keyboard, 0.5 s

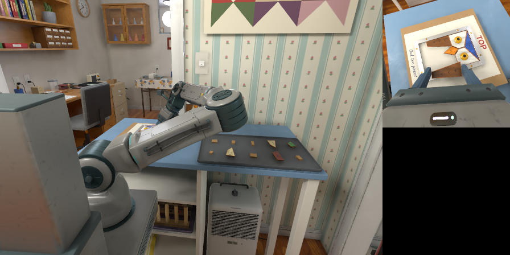R -151 354 904, -53 82 20, 34 -1 94, 76. Base. Camera 421, 0 36 93, 100 0 0

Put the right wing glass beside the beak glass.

> a18 f15 w1 q11 x6
